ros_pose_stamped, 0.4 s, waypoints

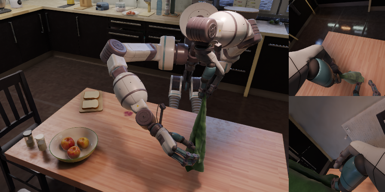R 946 -48 236, 3 94 -35, 100 -3 0, 30, tips 21 33 153, 30 83 155, 6 84 154. L 847 -32 463, 26 -27 -93, 52 -77 37, 0, tips 22 -53 154, 31 -66 155, 5 -60 155. Camera 1661 -188 937, -85 -8 -53, -11 99 2
right_pose: {position: {x: 0.9458, y: -0.0477, z: 0.2358}, orientation: {x: -0.591, y: -0.571, z: -0.409, w: 0.397}}
right_gripper: {position: 0.0300}
right_thumb: {thumb_x: 0.0213, thumb_y: 0.0328, thumb_z: 0.1528}
right_index: {index_x: 0.0298, index_y: 0.0829, index_z: 0.1547}
right_middle: {middle_x: 0.0057, middle_y: 0.0835, middle_z: 0.1541}
left_pose: {position: {x: 0.8471, y: -0.0321, z: 0.4634}, orientation: {x: 0.938, y: 0.292, z: 0.083, w: 0.170}}
left_gripper: {position: 0.0000}
left_thumb: {thumb_x: 0.0215, thumb_y: -0.0529, thumb_z: 0.1535}
left_index: {index_x: 0.0311, index_y: -0.0660, index_z: 0.1553}
left_middle: {middle_x: 0.0054, middle_y: -0.0603, middle_z: 0.1547}

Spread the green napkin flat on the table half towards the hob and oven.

right_pose: {position: {x: 0.9502, y: -0.0436, z: 0.2136}, orientation: {x: -0.603, y: -0.557, z: -0.419, w: 0.388}}
right_thumb: {thumb_x: 0.0214, thumb_y: 0.0325, thumb_z: 0.1529}
right_index: {index_x: 0.0298, index_y: 0.0827, index_z: 0.1545}
right_middle: {middle_x: 0.0057, middle_y: 0.0837, middle_z: 0.1541}
left_pose: {position: {x: 0.8471, y: -0.0323, z: 0.4635}, orientation: {x: 0.937, y: 0.292, z: 0.083, w: 0.170}}
left_thumb: {thumb_x: 0.0265, thumb_y: -0.0928, thumb_z: 0.1330}
left_index: {index_x: 0.0281, index_y: -0.0388, index_z: 0.1413}
left_middle: {middle_x: 0.0069, middle_y: -0.0475, middle_z: 0.1465}
